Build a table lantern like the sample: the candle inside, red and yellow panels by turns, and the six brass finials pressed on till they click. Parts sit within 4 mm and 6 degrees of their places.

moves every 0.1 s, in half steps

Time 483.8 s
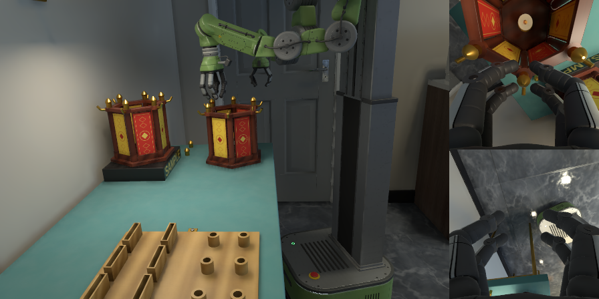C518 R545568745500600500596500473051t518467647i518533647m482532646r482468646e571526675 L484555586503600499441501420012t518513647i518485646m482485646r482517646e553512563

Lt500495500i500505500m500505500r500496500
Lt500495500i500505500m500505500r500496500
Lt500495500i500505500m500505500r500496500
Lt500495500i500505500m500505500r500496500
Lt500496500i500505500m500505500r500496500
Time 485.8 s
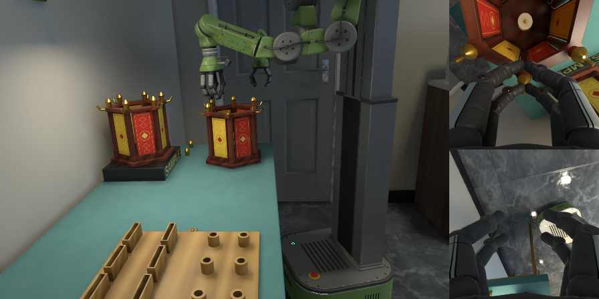C518 R545568745500600500596500473051t518467647i518533647m482532646r482468646e571526675 L484555586503600499441501420000t518507646i518493646m482495646r482508646e553513563

Lt500518500i500483500m500482501r500514501
Lr500514501
hold
L502498498r500504500
hold
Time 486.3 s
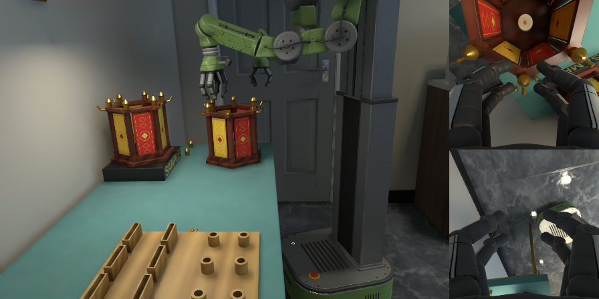C518 R545568745500600500596500473051t518467647i518533647m482532646r482468646e571526675 L484555586503600499441501420031t518524647i518477647m482478647r482523647e553512563

L502502498
L502514498t500499500
L502528498
L502536498i500501500
L502534498
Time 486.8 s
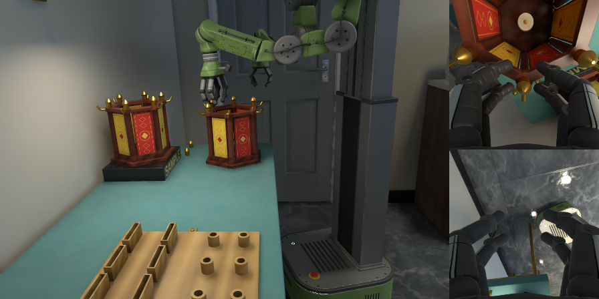C518 R545568746500600500596500473051t518467647i518533647m482532646r482468646e571526675 L484561586504600499441501420031t518523647i518477647m482477647r482523647e553516563

L502522498
hold
hold
Lt500496500i500503500m500504500r500497500
Lt500494500i500505500m500506500r500495500
Lt500494500i500505500r500495500
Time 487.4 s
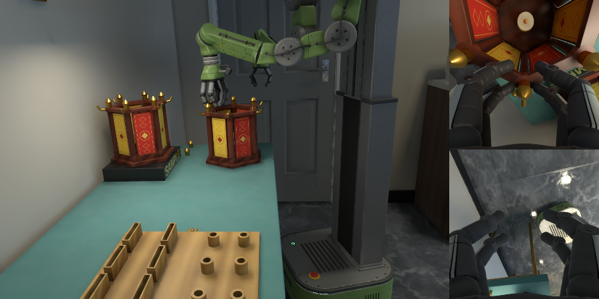C518 R545568746500600500596500473051t518467647i518533647m482532646r482468646e571526675 L484563586503600499441501420025t518520647i518479647m482480647r482521647e554517563

Lt500494500i500505500m500506500r500495500
Lt500495500i500505500m500505500r500495500
Lt500499499i500502499m500502499r500499499
Lt500492496i500512495m500513494r500488495
Lt500485493i500522489m500525488r500476489
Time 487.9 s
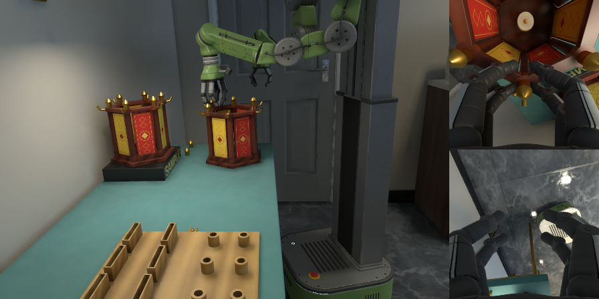C518 R545568746500600500596500473051t518467647i518533647m482532646r482468646e571526675 L484563586503600499441501420011t518513646i518486646m482485647r482517646e554517563

Lt500478488i500531482m500534480r500466481
Lt500479488i500529481m500539475r500461476
Lt500486492i500520488m500532481r500468482
L502494498t500493496i500510495m500523489r500477489
L502492498t500500499i500501500m500514495r500487495
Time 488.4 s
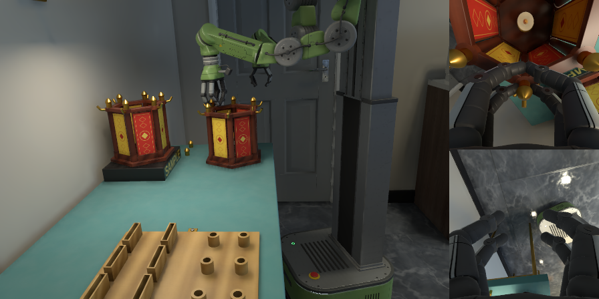C518 R545568745500600500596500473051t518467647i518533647m482532646r482468646e571526675 L484563586503600499441501420000t518506643i518496641m482487646r482515646e554517563

L502490498t500507502i500491504m500504499r500497499
L502490498t500507502i500490503m500503498r500497499
Lm500504498
Lt500493497i500509496m500518492r500483493
Lt500479489i500529483m500534480r500466481
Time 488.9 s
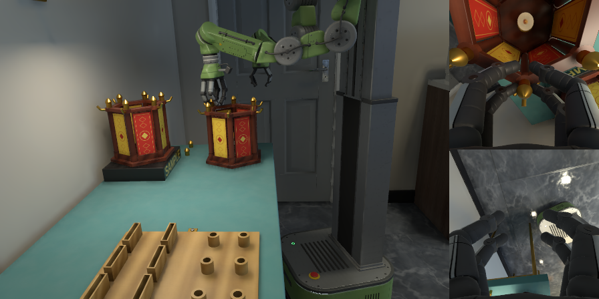C518 R545568746500600500596500473051t518467647i518533647m482532646r482468646e571526675 L484562586503600499441501420008t518512644i518488644m482486646r482516646e554517563

Lt500468478i500543466m500548461r500452462
Lt500473479i500537468m500549458r500450459
Lt500479486i500529478m500543468r500457469
Lt500485491i500521486m500537477r500463478
R501498496t500503500i500497500m500497500r500502500 Lt501492495i500514492m500529484r500471485
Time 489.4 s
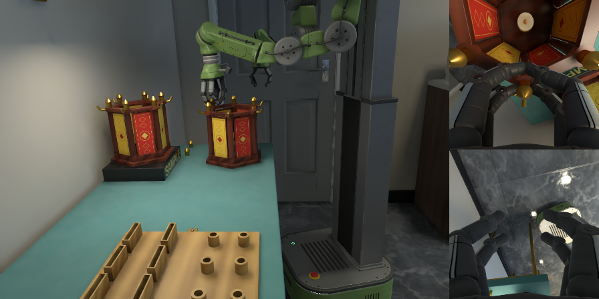C518 R545568745500600500596500473051t518467647i518533647m482532646r482468646e571526675 L484562586503600499440501420000t518506641i518496640m482487645r482514645e554517563

R493502484500502500500t500505500i500495500m500495500r500505500 L502500498t501498498i500505497m500521490r500479491
R482506468500504500500t500505500 L502504498t500502500i500499500m500516493r500484494
R461512439498508502500t500505500i500495500m500495500r500504500 L503504496t500506501i500494502m500510496r500490496
R440516412498510502500t500505500i500495500m500495500r500504500 Lt500514503i500484505m500499499r500500499
R427520397498512502500t500501500i500498500m500498500r500501500 Lt500519504i500478506m500491500r500508500
